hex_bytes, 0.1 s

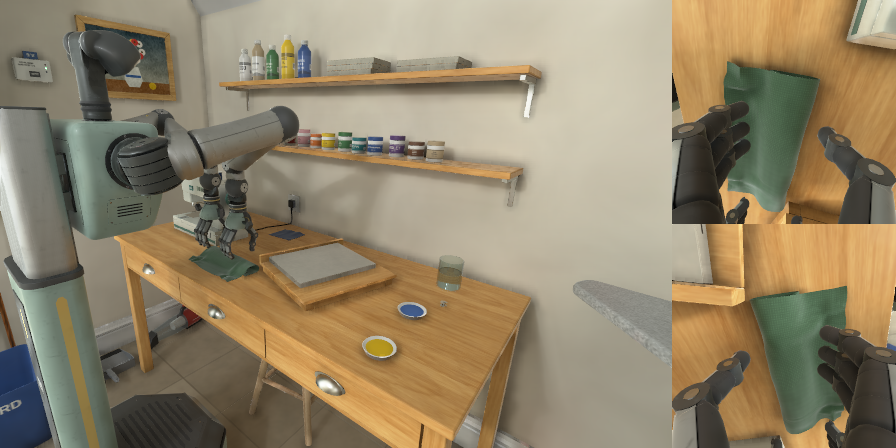R -331 475 1167, 0 100 0, -72 0 -69, 73, tips 0 -46 145, 23 45 146, 0 44 146, -23 44 147. L -459 475 1273, 0 100 0, 58 0 81, 73, tips 0 46 145, 23 -45 147, 0 -44 146, -23 -45 147. Base. Camera 551, 1 30 95, 100 -3 0

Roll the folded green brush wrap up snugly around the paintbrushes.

7F77F47FA7FA8037CD6B88008008008008008008008008008008008007F980B8048097FF82E6A6800800800800800800800800800800800800800800800
